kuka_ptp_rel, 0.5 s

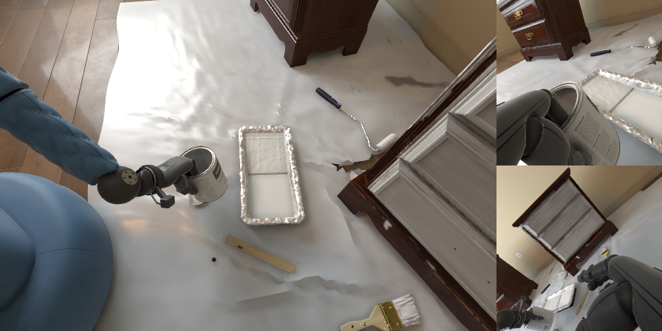R joints 52 44 -81 83 -16 39 131, 432 -79 370, -55 81 -20, 84 53 -13, 96, tips 17 -13 122, 29 106 123, 6 107 125, -18 107 121. L joints -5 15 1 79 141 53 -37, 293 490 167, 28 13 -95, 25 -97 -5, 0, tips 17 -33 123, 24 -48 124, 6 -47 123, -13 -51 121. Torso joints 7. Camera 552 329 761, -26 43 -87, 83 56 3

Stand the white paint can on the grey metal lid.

L: PTP_REL {A1 -1.95, A2 1.63, A3 -6.86, A4 -3.32, A5 -4.73, A6 2.17, A7 -10.30}
